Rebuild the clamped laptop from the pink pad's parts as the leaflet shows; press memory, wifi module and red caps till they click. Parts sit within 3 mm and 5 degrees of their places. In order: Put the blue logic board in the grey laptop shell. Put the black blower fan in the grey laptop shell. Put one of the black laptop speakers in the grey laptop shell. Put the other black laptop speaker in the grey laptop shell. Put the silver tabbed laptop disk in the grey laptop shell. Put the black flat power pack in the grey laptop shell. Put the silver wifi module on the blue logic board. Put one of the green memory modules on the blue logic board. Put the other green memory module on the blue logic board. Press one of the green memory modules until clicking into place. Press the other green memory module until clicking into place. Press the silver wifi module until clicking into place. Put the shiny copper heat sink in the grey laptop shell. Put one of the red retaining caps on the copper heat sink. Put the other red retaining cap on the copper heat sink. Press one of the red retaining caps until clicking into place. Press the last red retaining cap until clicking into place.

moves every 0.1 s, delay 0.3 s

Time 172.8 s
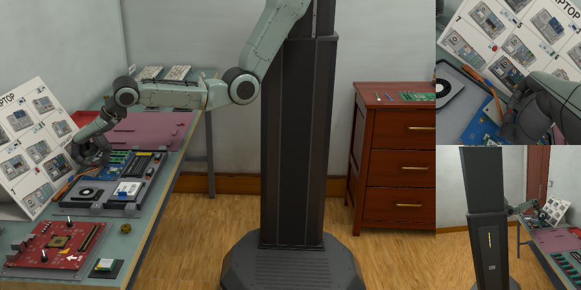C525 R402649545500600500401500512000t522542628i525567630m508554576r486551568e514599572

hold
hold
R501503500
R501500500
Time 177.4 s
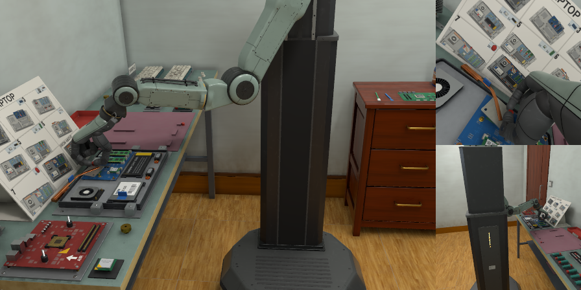C525 R402649545501600500401501512000t523543628i525567630m508554576r486551568e514599572

hold
R500500499500500501500
R499501497
R499502498
R500503499
R500503500
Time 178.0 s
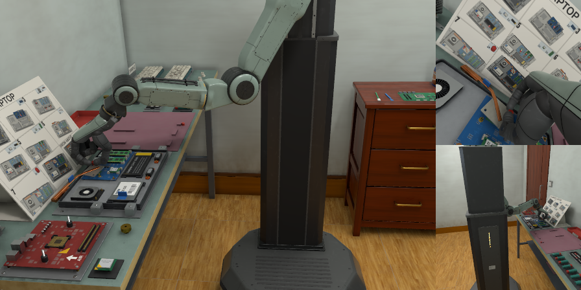C525 R402649545500600500401500512000t523543628i525567630m508554576r486551568e514599572

R500503500
R500504500
R500505500
Rt501505499i502493497
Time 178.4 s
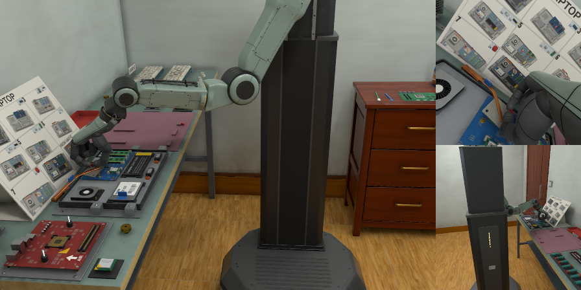C525 R402650545500600500401500512000t523543628i525567630m508554576r486551568e514599572

hold
hold
R501502500
R501500500
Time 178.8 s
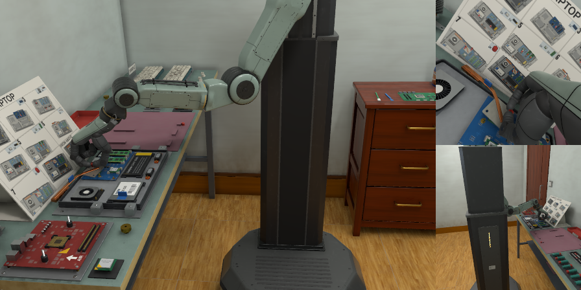C525 R401650545500600500401500512000t523543627i525567630m508554576r486551568e514599572

R501498500
R501497500
R500497500t500504499i499496498
Rt500502499i499498498
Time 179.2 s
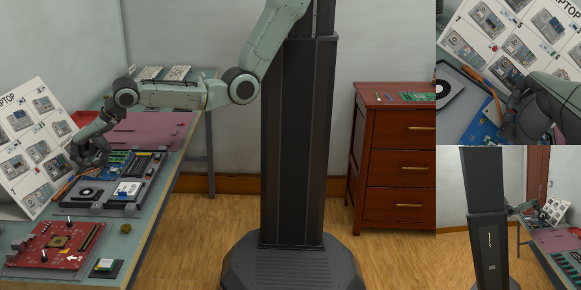C525 R402650545500600500401500512000t523543628i526567630m508554576r486551568e514599572

Rm500500501r500500501
Rm500500502
Rr500499502
R500500501
